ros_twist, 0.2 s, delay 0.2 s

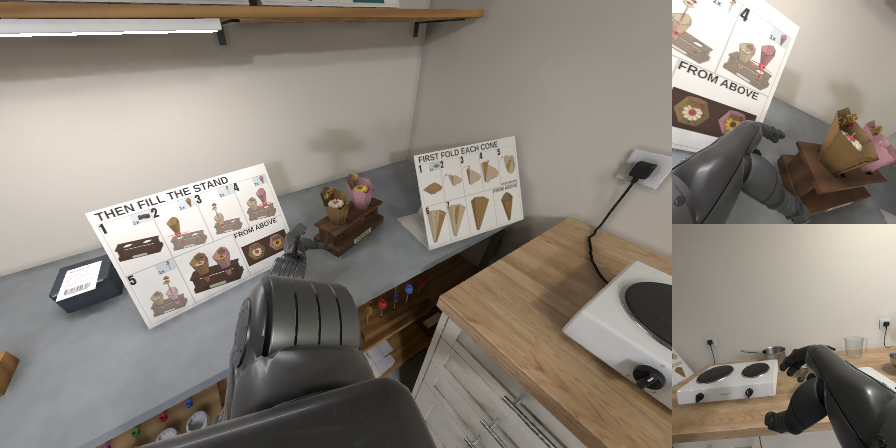R 379 -338 321, 35 74 -58, 91 -10 41, 63, tips 15 8 125, 24 85 125, 6 85 125, -10 41 66, -22 39 60. L 98 666 79, 76 51 -41, 56 -83 0, 96, tips 15 12 123, 23 -104 125, 7 -106 126, -10 -41 66, -21 -39 60. Base. Head 75 36. Camera 24 83 562, 19 78 -60, 97 -25 -3

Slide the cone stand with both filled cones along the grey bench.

right_twist: {linear: {x: 0.000, y: 0.000, z: 0.000}, angular: {x: 0.00, y: 0.00, z: 0.00}}
right_gripper: {position: 0.062}
right_thumb: {thumb_x: 0.000, thumb_y: 0.000, thumb_z: 0.000}
right_index: {index_x: 0.000, index_y: 0.000, index_z: 0.000}
right_middle: {middle_x: 0.000, middle_y: 0.000, middle_z: 0.000}
right_ring: {ring_x: 0.000, ring_y: 0.000, ring_z: 0.000}
right_little: {little_x: 0.000, little_y: 0.000, little_z: 0.000}
left_twist: {linear: {x: 0.003, y: 0.005, z: -0.005}, angular: {x: 0.00, y: 0.00, z: 0.00}}
left_gripper: {position: 0.096}
left_thumb: {thumb_x: 0.000, thumb_y: 0.000, thumb_z: 0.000}
left_index: {index_x: 0.000, index_y: 0.000, index_z: 0.000}
left_middle: {middle_x: 0.000, middle_y: 0.000, middle_z: 0.000}
left_ring: {ring_x: 0.000, ring_y: 0.000, ring_z: 0.000}
left_little: {little_x: 0.000, little_y: 0.000, little_z: 0.000}
cmd_vel: {linear: {x: 0.000, y: 0.000}, angular: {z: 0.00}}
head: {pan: 0.00, tilt: 0.00}
